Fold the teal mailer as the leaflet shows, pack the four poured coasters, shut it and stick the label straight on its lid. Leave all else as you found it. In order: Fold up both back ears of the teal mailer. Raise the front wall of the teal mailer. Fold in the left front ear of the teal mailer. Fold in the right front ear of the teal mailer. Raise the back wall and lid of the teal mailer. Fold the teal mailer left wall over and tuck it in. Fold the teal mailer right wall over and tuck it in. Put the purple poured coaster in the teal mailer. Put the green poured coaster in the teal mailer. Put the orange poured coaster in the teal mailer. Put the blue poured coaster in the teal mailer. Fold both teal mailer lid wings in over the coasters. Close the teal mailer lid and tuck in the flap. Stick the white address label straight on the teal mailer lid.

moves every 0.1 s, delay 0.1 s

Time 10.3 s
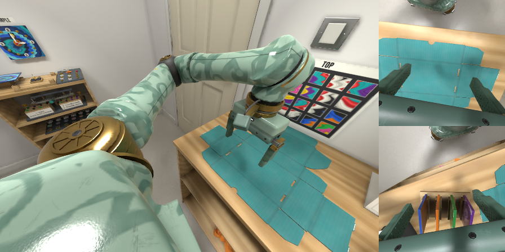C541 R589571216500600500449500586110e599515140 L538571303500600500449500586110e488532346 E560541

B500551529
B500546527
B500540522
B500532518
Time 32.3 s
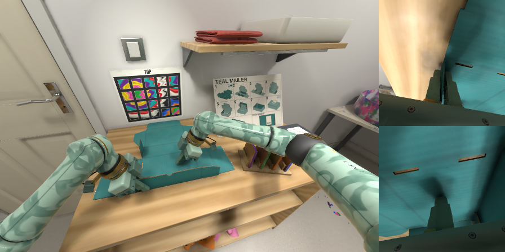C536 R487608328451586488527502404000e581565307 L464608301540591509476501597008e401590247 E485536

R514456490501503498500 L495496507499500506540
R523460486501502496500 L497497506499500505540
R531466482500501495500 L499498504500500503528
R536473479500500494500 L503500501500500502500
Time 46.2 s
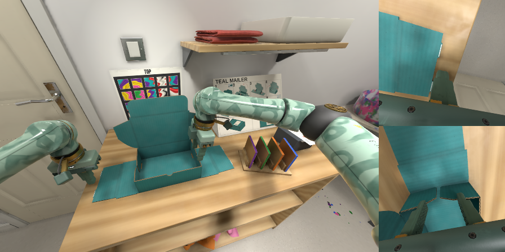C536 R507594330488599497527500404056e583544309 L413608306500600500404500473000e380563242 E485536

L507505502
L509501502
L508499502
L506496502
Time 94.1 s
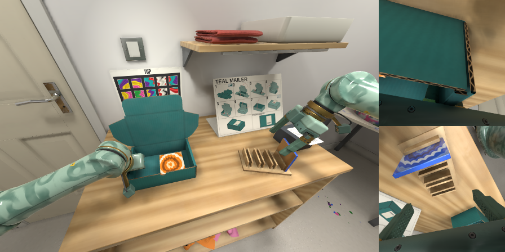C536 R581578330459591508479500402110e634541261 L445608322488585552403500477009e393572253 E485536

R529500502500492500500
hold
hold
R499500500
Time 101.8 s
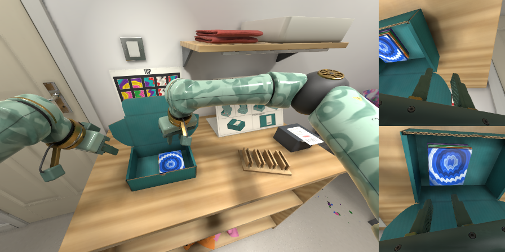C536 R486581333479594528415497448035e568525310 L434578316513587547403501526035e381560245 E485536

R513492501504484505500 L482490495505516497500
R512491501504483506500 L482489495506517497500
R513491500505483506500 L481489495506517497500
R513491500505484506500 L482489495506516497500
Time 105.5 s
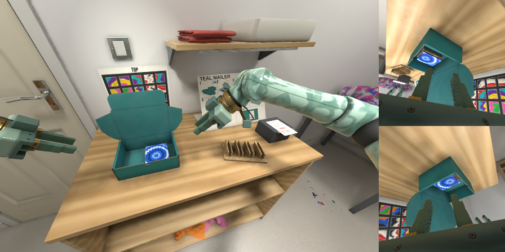C536 R506567334434575510485500401035e606542298 L415567311552574543436500577035e373564227 E485536

R491500538501494511500 L492499536501506498500
R489501549501493513500 L490501546501507498500
R489500548501493513500 L490501546502507498500
R488498543502492512500 L492499540502508498500
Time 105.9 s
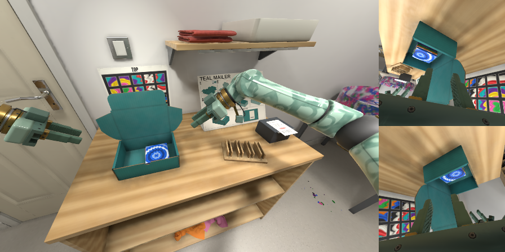C537 R502567347425566505492499400035e600547301 L412568323556573539442501581035e378564238 E485536

R488500538502491511500 L494500535501509499500
R488502526501488507500 L500502525501512500500
R487502512500485502500 L507503515501514500500
R481500501501486500500 L515503510501513500500
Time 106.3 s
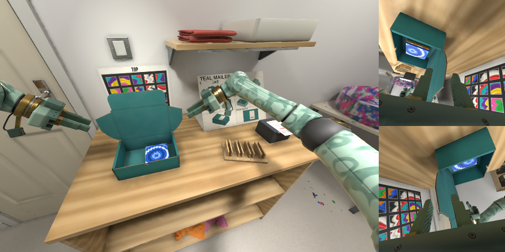C536 R497568362417555494507499400035e585553308 L409568338563571531455501589035e388557255 E485536

R477502497501490500500 L520504509501510501500
R480503497500493500500e472503503 L518504507500507501500
R486502498e481505502 L513502505
R493500498500499500500 L506500502500501500500
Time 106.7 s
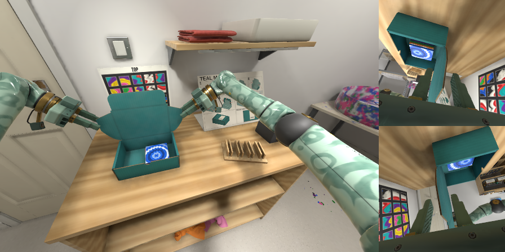C536 R489569363418554480523500403035e569552311 L416570342567571521469500595035e396553263 E485536

R498499498
hold
R500500499500500500465 L500499499500500500465
hold
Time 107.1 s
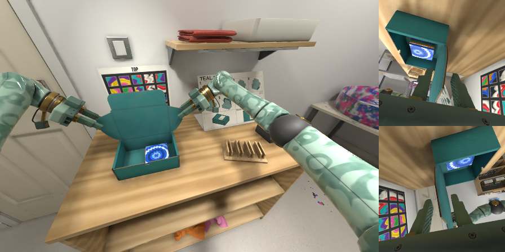C536 R487569362419554480524500403035e567552311 L417570343568571521470500596035e397552264 E485536

hold
hold
R500499499500501500500 L501499499500498500500
R501499497501507497500 L501499497500492501500
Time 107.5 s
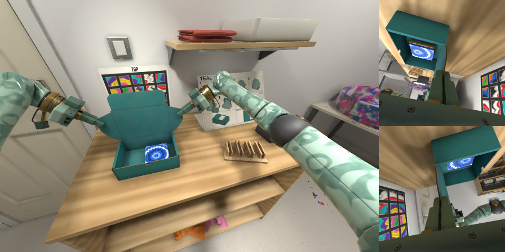C536 R487569362419554480524500403002e567553311 L417570342568571520471500596002e397552264 E485536

R501499494501514495500 L502499495499486503500
R501499492501517492500 L503499493499483504500
R501499492501517491500 L504499493498481504500
R500499492501517491500 L504500493497482504500
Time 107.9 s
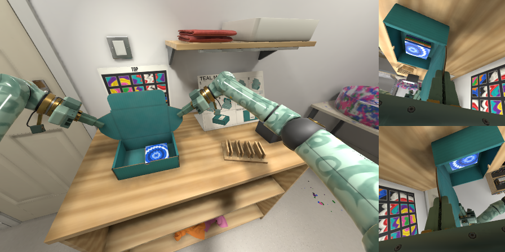C536 R488569361419558494507499400003e577554310 L418570341562572532454500589002e391559257 E485536

R499499493500517491500 L504500494497482504500
R498499493499517491500 L505500494497482504500
R498499493499517491500 L506500495497483504500
R498499493499517491500 L506500495497483503500
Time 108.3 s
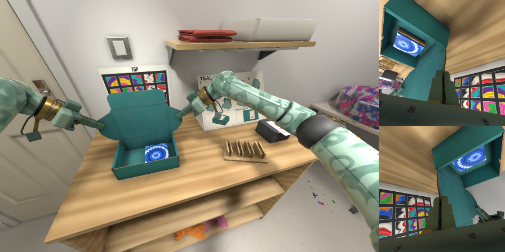C536 R487569358426566514480499402003e584550308 L419570339548575545431500572002e386563250 E485536

R497499493498517491500 L507500495497483503500
R497499493498517491500 L507500496496483504500
R496499493498517491500 L507500496496483504500
R496499494498517491500 L507500496497483504500e502496504
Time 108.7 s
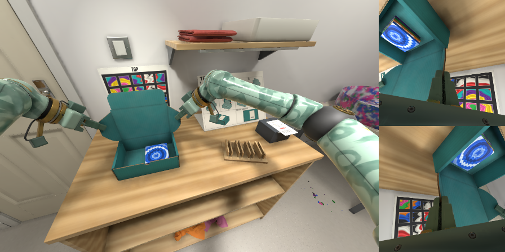C536 R487569355438573530455498411003e585544308 L422570337533578554414501551002e383562247 E485536

R496499493498517491500 L507500496498483504500
R496500492500517493500 L507502495500484503500
R497501491502517495500 L508503493502484503500
R497502491504517497500 L508504493504484503500
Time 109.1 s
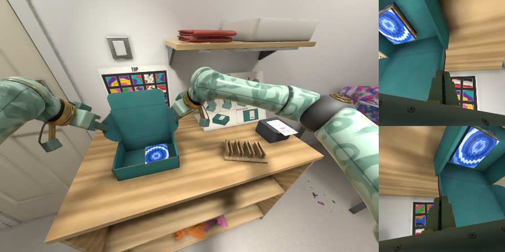C536 R485569353453577542433499426003e580537310 L424570335516579559403500526002e383561247 E485536

R497503491505517499500 L508504494505484503500
R496503491505517500500e483487502 L508505494505484502500
R496502492505517500500 L507505495505483501500
R496502492505517501500 L507506495506483500500
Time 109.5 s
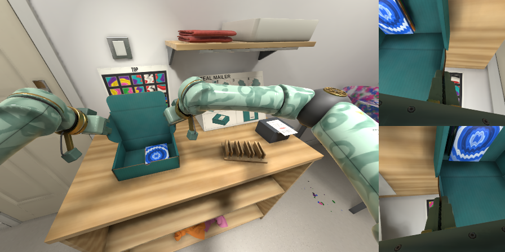C536 R484571349464573558416501446002e575534311 L427571333498573568400497501002e383562248 E485536

R496503493505517502500 L506506496506484500500
R497505493506515503500 L506508495508487500500
R499506492509511504500 L504510494511490500500
R501509491512507504500 L503512492514494502500
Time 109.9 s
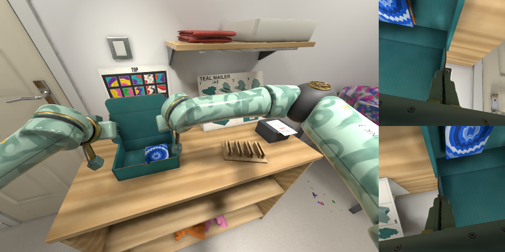C536 R482572345476565572405500468002e567532312 L431573331482565574402499478002e386565250 E485536

R502511491515503504500 L502514491515497503500
R503512491516501504500 L501516491516498504500
R503514491516501504500 L500517491516499504500
R502515491516501504500 L500518491515499504500
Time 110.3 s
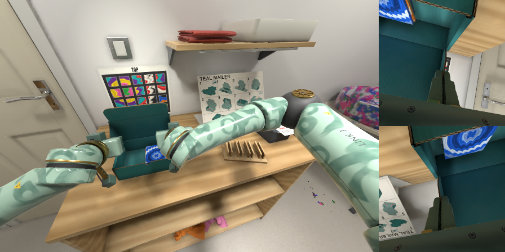C536 R483577341476544586404499473002e564538312 L433577327476543587404500473002e386574244 E485536

R502514492515500503500 L500517492514499504500
R502509495509500502500 L499512495508499502500
R501503498
L498504499
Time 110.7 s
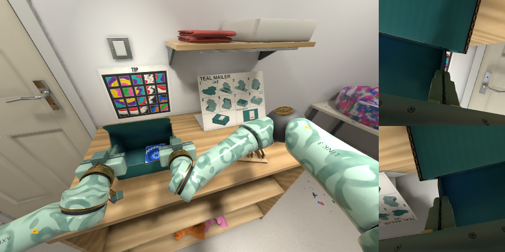C536 R484582338474522594404500474002e562548312 L433582323474521594404501473002e385580237 E485536

hold
R500500500499500500514
R500500501498500499500 L498505500
R501497499497500499500 L498506501498499500500
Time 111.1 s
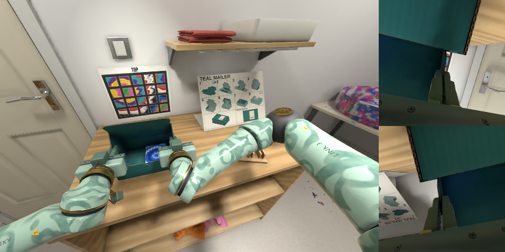C536 R484582338474523594404500474017e562548312 L433582323474521594404501473002e385580237 E485536

R507492484493500498500
R513487472489499497492
R516484481488495496500
R515482496489491495500
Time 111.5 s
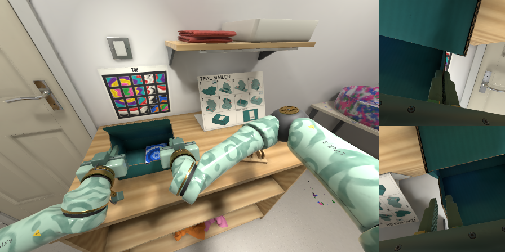C536 R486579332474533591404500473007e565547312 L434582324474520594404501474002e385581237 E485536

R514482503490488495500
R513482504490487496500 L497505501498499500500
R513483504490487496500
R512481504490487496500e538479484
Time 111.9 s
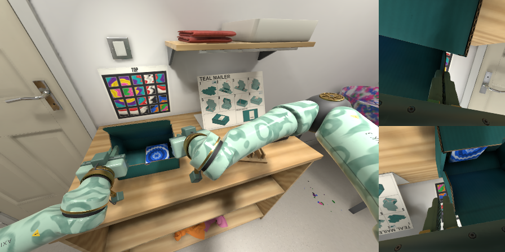C536 R492572332463548580410501457006e581537310 L434583323475520595403501474002e385580236 E485536

R505472508492487495500
R497463512493487495500
R491461513494487496500
R487463511495487496500
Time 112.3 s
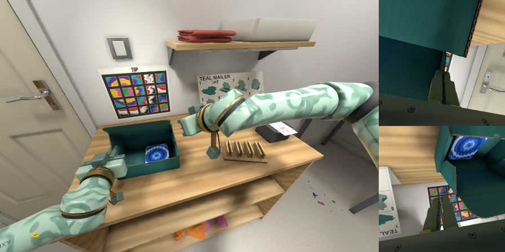C536 R495560335453560565419501441006e593527304 L434582323475520595403501474002e384580236 E485536

R474474506496488496500
R460486500496489497500
R454495495497490497500
R454498491498491497500
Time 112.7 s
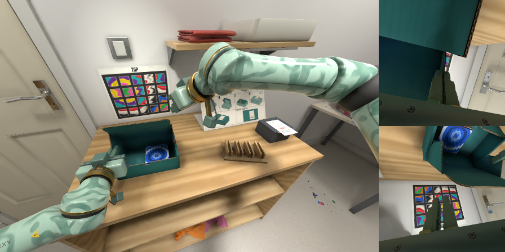C536 R484549337446567551431500428006e586521305 L434582323475520595403501474002e385580236 E485536

R456501487499491497500
R459506483499491498500
R478513478499494499500e484499502
R497519474
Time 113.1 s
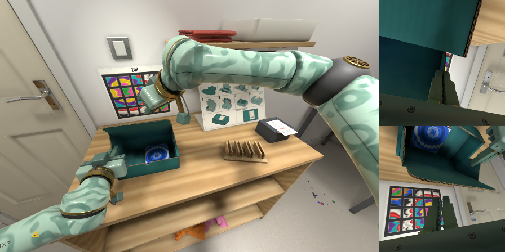C536 R466549332442570542442500419006e569519309 L434582323475520595403501474002e385580236 E485536

R505519478
R504518486
R503517491
R502517493
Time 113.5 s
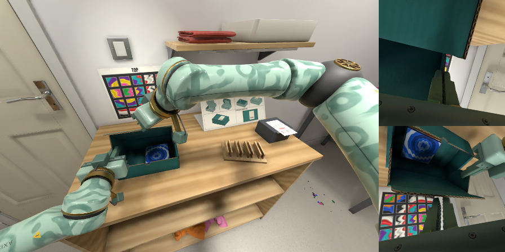C536 R465557324442570541443500418006e569521309 L434584323475520595403501474002e385581236 E485536

R501517496
R501517498
R500517500
R500516503
